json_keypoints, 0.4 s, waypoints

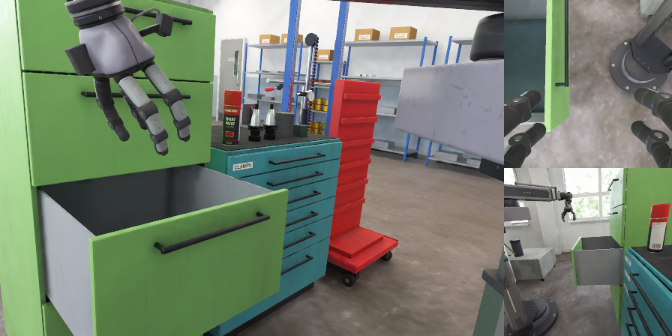R 504 -88 969, -30 -30 -90, -71 71 0, 88, tips 19 -52 147, 18 52 146, -18 52 146, -18 -52 146. Camera 367 402 1047, -1 -97 -24, -100 0 7
{"arm": {"points": [540.2, -51.8, 1077.2, 542.1, -126.0, 968.7, 465.9, -49.9, 968.7], "thumb": [18.7, -51.7, 146.6], "index": [18.4, 52.1, 146.2], "middle": [-18.4, 51.9, 146.4], "ring": [-18.4, -51.8, 146.3]}}

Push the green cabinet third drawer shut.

{"arm": {"points": [538.5, -53.7, 975.4, 542.1, -126.5, 865.8, 465.7, -50.2, 865.8], "thumb": [18.7, -51.8, 146.6], "index": [18.4, 52.4, 146.2], "middle": [-18.4, 51.7, 146.2], "ring": [-18.4, -52.1, 146.2]}}
